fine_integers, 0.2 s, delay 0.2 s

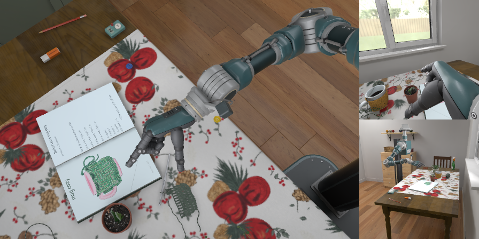R 477 -347 952, 64 48 -60, 75 -54 37, 72, tips 15 -12 123, 16 105 124, 6 43 74, -10 40 66, -22 39 60. Camera 521 -145 1669, -19 -33 -92, -81 58 -4
47745,-34674,95241,-23281,-14703,-13659,7173,1509,-1228,12299,1563,10546,12383,595,4344,7406,-1019,3982,6587,-2164,3889,6019

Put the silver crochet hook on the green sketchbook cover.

43541,-38552,87939,-25177,-11163,-9766,7171,1492,-1200,12307,1577,10563,12423,595,4343,7396,-1023,3989,6582,-2136,3890,6003
